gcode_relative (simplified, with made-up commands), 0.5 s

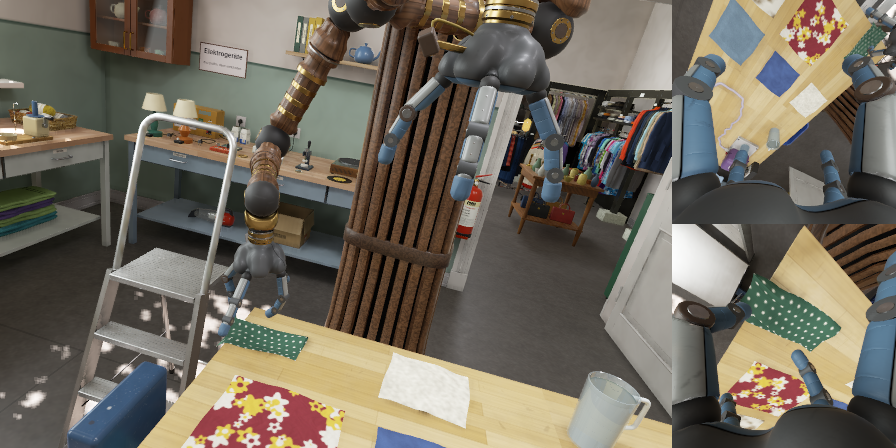R 445 -241 947, -1 8 -100, 5 100 8, 83, tips 0 -72 179, 145 0 159, 0 30 179, -146 0 157. L 682 146 1428, 0 0 -100, 0 -100 0, 195, tips 0 110 179, 110 0 179, 0 -110 179, -110 0 179. Camera 1272 141 1524, -91 -25 -34, -32 93 17

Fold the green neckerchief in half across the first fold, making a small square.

T1 G91 G1 X17.4 Y-54.9 Z0.3 A5.8 B-0.8 C6.1 S60.5
T1 M100 (thumb) 0.0 19.6 0.1
T2 G91 G1 X0.1 Y0.0 Z0.0
